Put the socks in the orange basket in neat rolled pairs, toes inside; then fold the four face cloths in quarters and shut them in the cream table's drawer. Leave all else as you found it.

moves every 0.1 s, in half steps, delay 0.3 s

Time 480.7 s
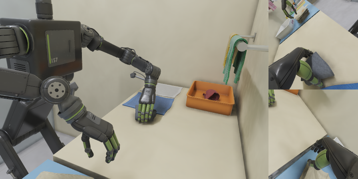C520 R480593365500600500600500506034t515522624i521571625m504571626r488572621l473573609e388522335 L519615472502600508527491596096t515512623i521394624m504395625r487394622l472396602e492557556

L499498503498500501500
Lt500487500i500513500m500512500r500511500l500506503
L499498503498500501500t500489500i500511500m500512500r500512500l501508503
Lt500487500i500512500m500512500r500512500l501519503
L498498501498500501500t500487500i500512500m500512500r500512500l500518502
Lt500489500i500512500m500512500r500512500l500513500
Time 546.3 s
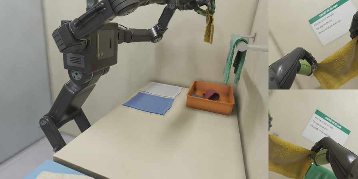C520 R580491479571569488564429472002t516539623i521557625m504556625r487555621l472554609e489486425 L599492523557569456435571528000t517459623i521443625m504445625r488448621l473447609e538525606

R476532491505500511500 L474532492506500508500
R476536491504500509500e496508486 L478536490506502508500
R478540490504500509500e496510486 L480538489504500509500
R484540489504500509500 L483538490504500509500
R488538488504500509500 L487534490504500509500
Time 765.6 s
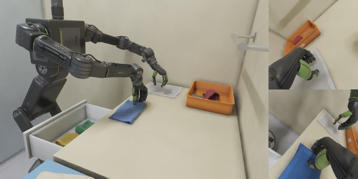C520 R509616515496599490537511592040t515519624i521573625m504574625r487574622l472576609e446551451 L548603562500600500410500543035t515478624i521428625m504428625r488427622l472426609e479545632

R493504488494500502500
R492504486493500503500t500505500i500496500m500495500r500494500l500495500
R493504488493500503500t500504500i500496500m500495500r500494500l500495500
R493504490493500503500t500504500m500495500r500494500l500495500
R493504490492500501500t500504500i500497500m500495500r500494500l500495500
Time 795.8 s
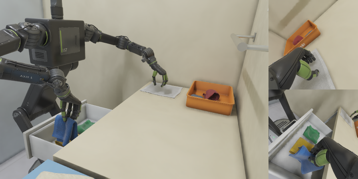C520 R428616452491598480539522590005t515531625i521552626m503551627r488547622l472549609e364538404 L548603561500600500410500543035t515478624i521428625m504428625r488427622l472426609e479545632

R506526515487500506500
R509524525489500505500
R511518530491500504500
R512514532493500503500
R512512532494500501500
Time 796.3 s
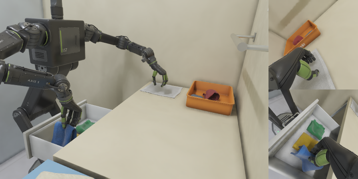C520 R428624451487594469537533587005t515531625i521551626m503551627r488547622l472549609e370542404 L548603561500600500410500543035t515478624i521428625m504428625r488427622l472426609e479545632

R512510532494500501500
R512512532496500502500
R513516529496500502500
R510518528496500502500
R509520526496500502500
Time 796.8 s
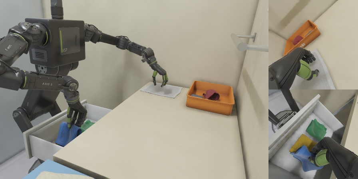C520 R431628460484591463537540584005t515531625i521551626m503551627r488547622l472549609e383551406 L548603561500600500410500543035t515478624i521428625m504428625r488427622l472426609e479545632

R509522525496500502500
R508524523496500502500
R509526520
R506528519497500499500
R505528515497500499500
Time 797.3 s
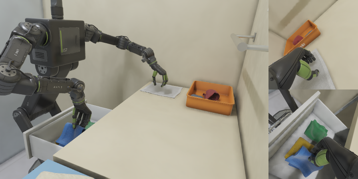C520 R434633467483590460536543583005t515531625i521551626m503551627r488547622l472549609e390556409 L548603562500600500410500543035t515478624i521428625m504428625r488427622l472426609e479545632

R504526514
R504524509
R501522506
R501518506
R500514504
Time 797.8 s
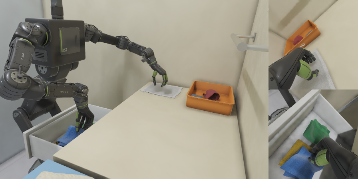C520 R436641472482589458536545582005t515531625i521551626m503551627r488547622l472549609e395562414 L548603562500600500410500543035t515478624i521428625m504428625r488427622l472426609e479545632

R498508501
R498504501
hold
hold
R499498498498500501500
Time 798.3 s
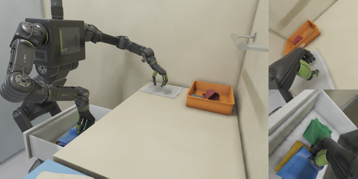C520 R437646473482589459536545582005t515531625i521551626m503551627r488547622l472549609e396565415 L548603562500600500410500543035t515478624i521428625m504428625r488427622l472426609e479545632

hold
hold
hold
hold
hold
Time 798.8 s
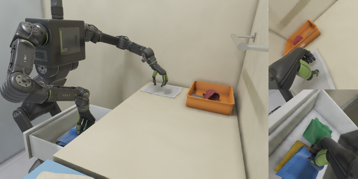C520 R437646473482589458536546581005t515531625i521551626m503551627r488547622l472549609e397565416 L548603562500600500410500543035t515478624i521428625m504428625r488427622l472426609e479545632

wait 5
R499500503
R501502506
R501504508
R501504506
R500502504
hold
hold
hold
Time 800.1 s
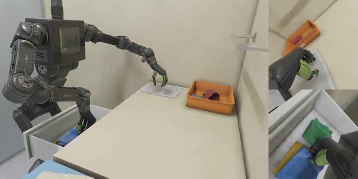C520 R438647475482589458536546581005t515531625i521551626m503551627r488547622l472549609e398567417 L548603562500600500410500543035t515478624i521428625m504428625r488427622l472426609e479545632

R501496502t502521493i499491496m501493496r500502500l500501500
R502494506t501511496i500501499m501503498r499508500l499507501
R501494508t500499499i500513501m501513500r499521502l499517501
R501496506t500494499i500514500m501515499r500516500l500520500
R500498504t500492500i500513499m501513498r501508499l501513499
R500498504i500507499r501504499
R500496504t500498500i500502500m500502500
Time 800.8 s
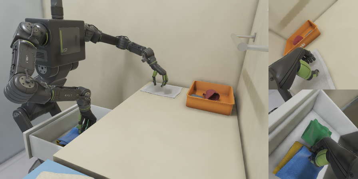C520 R438646476482589458536546581014t515531624i521560626m504560627r487562623l471561610e399567417 L548603562500600500410500543035t515478624i521428625m504428625r488427622l472426609e479545632

R502496504r500503500
hold
R498496501
R499488503e507492497
R500478504502500499500
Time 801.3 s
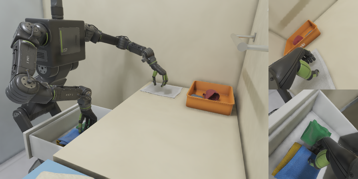C520 R439646477482589458536546581029t515525624i521569626m504569625r488568622l472570609e400567418 L548603562500600500410500543035t515478624i521428625m504428625r488427622l472426609e479545632

R500460504506500498500
R498442501509500496500
R496434495515500494500
R493432490518502492500
R493434483517504493500
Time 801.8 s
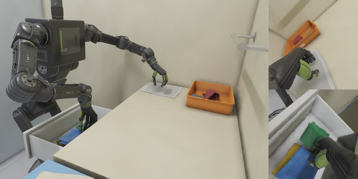C520 R439641478483590460536544582029t515525624i521568626m504569625r488569622l472570609e400565417 L548603562500600500410500543035t515478624i521428625m504428625r488427622l472426609e479545632

R492436477515508494500
R495438469513512494500
R495442463513512494500
R494446457512510493500
R495450454510510493500
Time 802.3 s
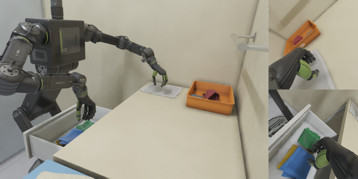C520 R438622474488596474542528586029t515525624i521568626m504569625r488569622l472570609e387552407 L548603562500600500410500543035t515478624i521428625m504428625r488427622l472426609e479545632

R497462462509508496500
R498474475506506498500
R499488487
hold
hold
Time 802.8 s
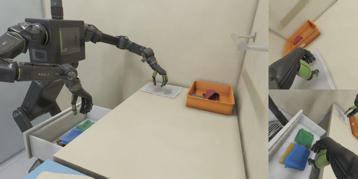C520 R438611465491598484550518585029t515525624i521568626m504569625r488569622l472570609e375543404 L548603561500600500410500543035t515478624i521428625m504428625r488427622l472426609e479545632

hold
hold
R496500502
hold
hold
hold
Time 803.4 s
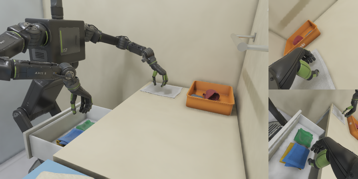C520 R438610463491598485551518584029t515525624i521568626m504569625r488569622l472570609e373542404 L548603561500600500410500543035t515478624i521428625m504428625r488427622l472426609e479545632

R502494495502504499500t500494500i500506500m500506500r500506500l500507500 L498502501
R505486487504508498500 L497508499
R512476477505514496500 L497516499
R520468470506520493500 L497520499500502500500
R525466463506524493500 L497522499e503500497
R528468459507526495500 L496524500
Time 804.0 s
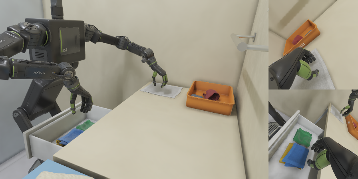C520 R439608462491599487555516582039t515520624i521574626m504574625r488574622l472577609e372541404 L548604561500600500410500543035t515478624i521428625m504428625r488427622l472426609e479545632

R531474460507528495500 L498524501500502500500
R531480460505528496500 L498524501
R533484461505526496500 L498524501
R534486459504526498500 L498522501
R536488458504528498500 L498516501
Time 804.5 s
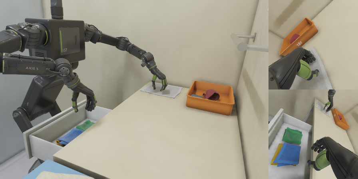C520 R447600451494600495575508566040t515519624i521574626m504574625r488575622l472577609e367536403 L548612561500600500411500545035t515478624i521428625m504428625r488427622l472426609e479547631

R539488459504528498500 L498510501
R540490461503526497500
R537494464503524497500e514500498 L497500499
R526496474502518499500e514498498
R517496484502512499500
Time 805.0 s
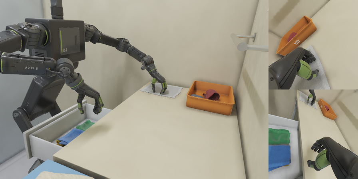C520 R458597440495600500589505545040t515519624i521574626m504574625r488575622l472577609e369537403 L548616561500600500410500545034t515478624i521428625m504428625r488427622l472426609e479549630

hold
hold
R498498501 Lt500501500
Lm501499500
hold
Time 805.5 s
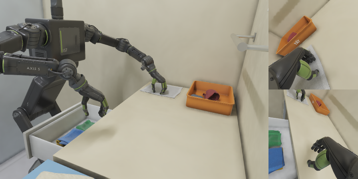C520 R462597436496600502593503537040t515519624i521574626m504574625r488575622l472577609e371537403 L548616561500600500411500545035t515478624i521428625m504428625r488427622l472426609e479549630

hold
L501500502m500500501
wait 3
R500498500 L498500501498500496500
R501496497500502500500 L495500498497500493500
R504496494500506500500 L494500496m499499500
R505498491500508500500 L495500493t501500500
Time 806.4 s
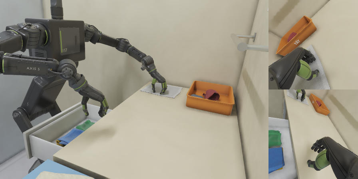C520 R462597436496600502593503537040t515519624i521574626m504574625r488575622l472577609e371537403 L548616561500600500411500545035t515478624i521429625m504429626r488427622l472426609e479549630

R507500486500510500500 L493500490
R508500483500512500500 L491500484m500499500
R512498482502514499500 L488500477
R514498481502516499500 L485500470500498500500
R515498480502516499500 L482500464
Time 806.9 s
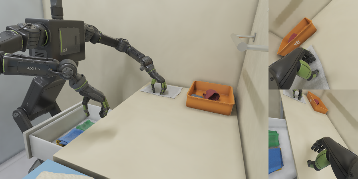C520 R464597433495600503595504530040t515519624i521574626m504574625r488575622l472577609e371537403 L547616560503600499411503545035t514478624i521429625m504428625r488427622l472426609e479550630

R518500481502516499500 L480500459
R520500480500516500500 L477500453t502501501
R518500481500516500500 L477500451
R520498480502516499500 L476500449m501500500
R521498482502516499500 L475500448499498498500
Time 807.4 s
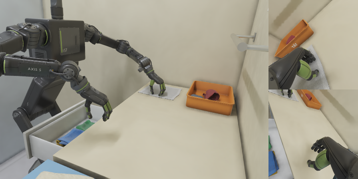C520 R469597428496600505599503516040t515519624i521574626m504574625r488575622l472577609e374538403 L543616550503600499410503544035t514478624i521428625m504428625r488427622l472426609e481553625

R523498483500518500500 L476500449t502501500
R523500483500518500500 L476500449e513512466
R524500485502516499500 L476500449
R524498485502516499500 L475500448m499500500
R527498486500516500500 L476500449500498500500
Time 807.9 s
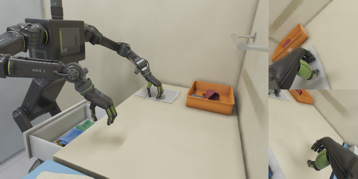C520 R474598424497600507600503503040t515519624i521574626m504574625r488575622l472577609e377539403 L538616538503600499410504543035t515478625i521428625m505428625r488427622l472426609e483557619

R528500488500516500500 L476500449
R528500488502516499500 L478500449
R528500488502516499500 L478500449t501500500
R530500489502516499500 L476500449
R532500488502518499500 L477500451498498501500
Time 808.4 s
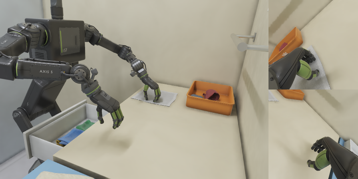C520 R482598420498600509599503488040t515519624i521574626m504575625r488575622l472577609e383541404 L532616524503600499409503542035t515478625i521428625m504428625r488427622l472426609e486561609

R534498487502518499500e533500505 L477500451e506508454
R535498489502516499500 L476500449t501501499e507506451
R533500490499514498500 L476500449
R527502493500512500500 L478500450t500501500
R524498494502510499500 L477498451500498500500
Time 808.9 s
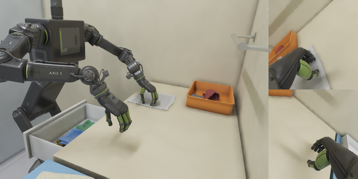C520 R491599416500599512596504471040t515519624i521574626m504574625r488575622l472577609e393543405 L526616509503600499409503541035t515478624i521428625m504428625r488427622l472426609e488565595

R517496495501508497500 L477498451t500498500i500501500m500501500r500506500l500506500
R512498497499506498500 L477500451t500493499i500504499m501503499
R506498499500504500500 L477500451t501490498i500506499r500505500
R503498503500502500500 L477498451t501494500i500504500m500502500r500503500l500502500
L478498450499498498500t501499500i500501500l500502500e495500448
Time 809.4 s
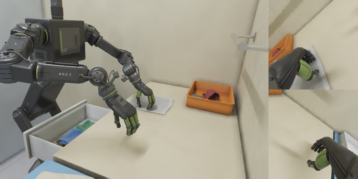C520 R498599413502599513592503462040t515519624i521574626m504575625r488575622l472577609e398544407 L520616495503600499409503541034t515478624i521429625m504429625r487431622l472429609e488567582

L478498450t500502501m500502500r500503500l500503500e494498446
L477498453m500502500r500503500l500503500e492498447
L478498455t500502501
L481498460
L483498466500498500500t500502500
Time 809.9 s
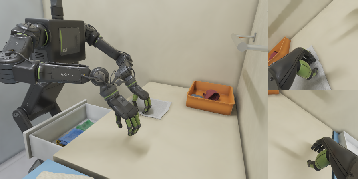C520 R499600413502599513592503460040t515519624i521574626m504574625r488575622l472577609e399544407 L515617483503600499408503540024t515471623i521433625m504432625r488435622l472433609e487568571

R499496503 L485498471r500501500l500501500
L488500477
L490498482i500500501
L493498490
L495498493
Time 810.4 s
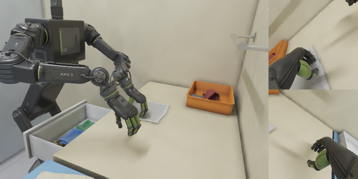C520 R499600413502599513592503460040t515519624i521574626m504575625r488575622l472577609e399544407 L510617471503600499408503539026t515474624i521433625m504433625r488438622l472436609e483568558

hold
hold
hold
hold
hold
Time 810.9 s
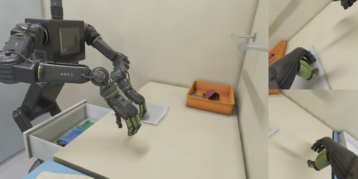C520 R499599413502599513592503460040t515519624i521574626m504574625r488575622l472577609e399544407 L509617469503600499408503539026t515474624i521433625m504433625r488438622l472436609e483568557

hold
L500500504
hold
R500496504
hold
Lt500501501
L501498502t500502501i500498500m500498501r500497500l500497501
L499496503t500505501i500495500m500495501r500491500l500491501
Lt500506500i500493500m500493500r500490500l500489500
L499496503t500506500r500491500l501491499
L502488504
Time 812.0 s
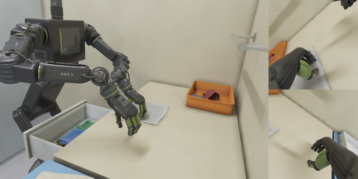C520 R499599413502599513592503460040t515519624i521574626m504575625r488575622l472577609e399544407 L509616469503600499408503539028t515475624i521432625m504432625r488436622l472434610e483568557

L502478506t500503500
L509466511498500501500
R499498503 L516460521497500503500t501500500
R503498512 L529462536495500504500t500499500
R510500524 L540466548495502504500t500499500e526480545
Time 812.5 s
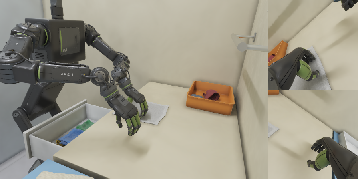C520 R499599413502599513592503460040t515519624i521574626m504575625r488575622l472577609e399544407 L509614469503600499408503539040t515481624i521426625m504426625r488426622l473423609e483567557

R523502542 L552470558496502506500
R532504558 L559476566496500506500
R536504567 L562484567496500506500
R537504571 L561488565496500506500
R539504570 L558492562495500504500
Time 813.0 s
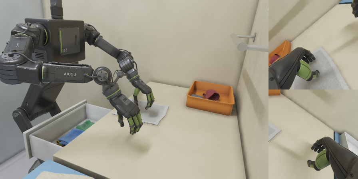C520 R503600419502599513592503460040t515519624i521574626m504575625r488575622l472577609e404546410 L520605480499600496408501540040t515481624i521426625m504426625r488426622l473423609e490562571

R540506572e555506531 L556496559497500503500
R540504572 L555500557497500503500e507486541
R539504570 L554500555
R538504573 L553502551496500502500
R537506571 L547502543
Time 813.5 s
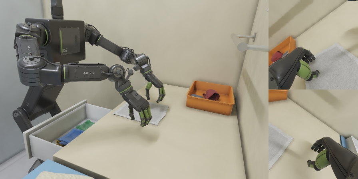C520 R512602436502599513592504460040t515519624i521574626m504575625r488575622l472577609e415548415 L534603495494600492408498540040t515481624i521426625m504426625r488426622l473423609e492561583

R538504567 L534502533
R533504562 L520500522500500500500
R524502546 L507500510
R515500529
R505498511 L497498499500500500500
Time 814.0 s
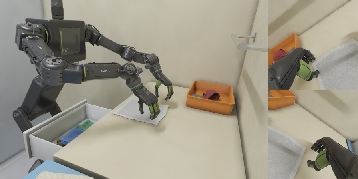C520 R524604457501599513592504460040t515519624i521574626m504575625r488575622l472577609e431551429 L548604508493599490408497540040t515481624i521426625m504426625r488426622l473423609e492558591

hold
hold
hold
hold
hold
